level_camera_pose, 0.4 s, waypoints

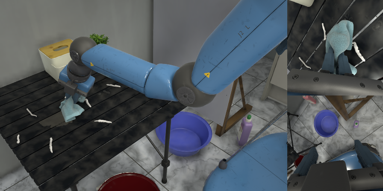R 417 420 806, -26 93 27, 96 22 20, 94. L -237 540 683, -34 91 22, 88 39 -25, 12. Camera 984, 0 61 79, 100 0 0
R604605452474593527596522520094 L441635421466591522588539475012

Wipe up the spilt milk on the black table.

L442635427467591524582540458007
